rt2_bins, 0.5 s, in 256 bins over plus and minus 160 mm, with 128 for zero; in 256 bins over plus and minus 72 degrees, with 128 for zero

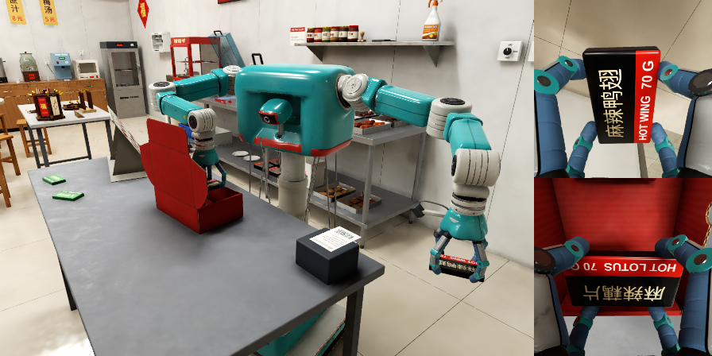R 416 -57 117, 0 0 -100, -61 79 0, 79, tips 0 -47 123, 45 0 123, 0 45 123, -44 0 123. L 408 688 116, -1 1 -100, -57 -82 -1, 75, tips 0 44 123, 46 0 123, 0 -44 123, -47 0 123. Base. Camera 1144 772 547, -73 -58 -35, -62 78 -1

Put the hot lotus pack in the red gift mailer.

0 133 128 60 128 128 128 125 128 128 128 127 127 128 128 128 128 128 128 128 128 128 128 128 128 128 133 128 128 128 128 128 128 128 128 128 128 128 128 128 128 128
